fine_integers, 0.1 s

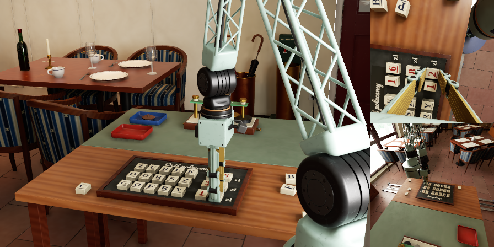R 370 -350 45, 0 0 -100, 0 100 0, 43. Base. Camera 79 854 690, 29 -90 -33, -95 -30 -2
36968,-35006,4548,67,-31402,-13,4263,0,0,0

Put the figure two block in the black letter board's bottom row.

36959,-35009,4554,70,-31402,-8,5509,1,1,0
